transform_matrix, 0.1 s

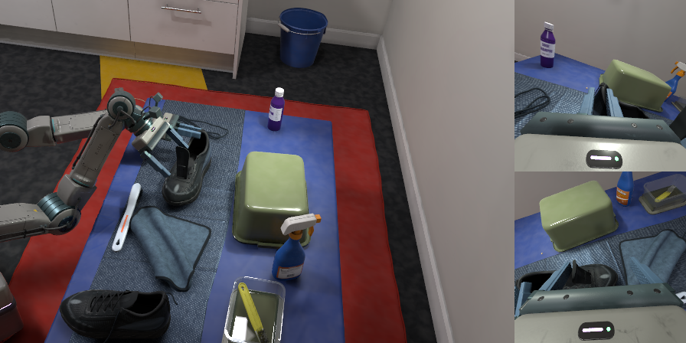R 749 -320 168, 41 -61 -68, -86 -51 -6, 110. L 920 -195 106, 69 -71 -11, -67 -69 26, 21. Camera 144 -1233 1132, 53 51 -67, 75 -65 10
right matrix: 0.312 -0.859 0.406 0.749 -0.607 -0.509 -0.610 -0.320 0.731 -0.056 -0.680 0.168; gripper: 0.110
left matrix: 0.262 -0.673 0.692 0.920 0.100 -0.694 -0.713 -0.195 0.960 0.256 -0.115 0.106; gripper: 0.021

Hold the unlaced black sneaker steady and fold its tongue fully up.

right matrix: 0.240 -0.857 0.456 0.727 -0.547 -0.508 -0.666 -0.335 0.802 -0.089 -0.591 0.166
left matrix: 0.264 -0.675 0.689 0.919 0.100 -0.691 -0.716 -0.195 0.959 0.258 -0.115 0.106; gripper: 0.017
